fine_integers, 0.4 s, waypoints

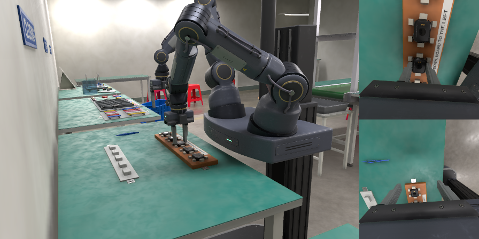R 268 -379 146, 0 0 -100, -100 -1 0, 90. L 296 -121 39, 0 0 -100, -100 -1 0, 33. Base. Camera 693 865 388, -36 -90 -24, -92 38 -4
26849,-37862,14598,22268,-22139,19,9023,29578,-12110,3943,-22284,22133,15,3347,0,0,0

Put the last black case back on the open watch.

26849,-37857,14596,22267,-22141,21,9023,29617,-12106,3894,-22382,22035,36,4354,3,9,1
